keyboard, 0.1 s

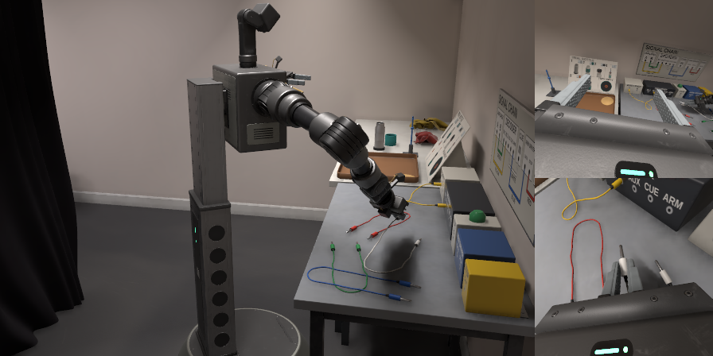R 435 649 1621, 53 66 53, 71 0 -71, 13. L 166 279 2342, 95 7 -30, -30 7 -95, 110. Base. Camera 1551, 0 30 95, 100 2 0

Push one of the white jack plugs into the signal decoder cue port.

R> d7 r4 w7 e4 x13
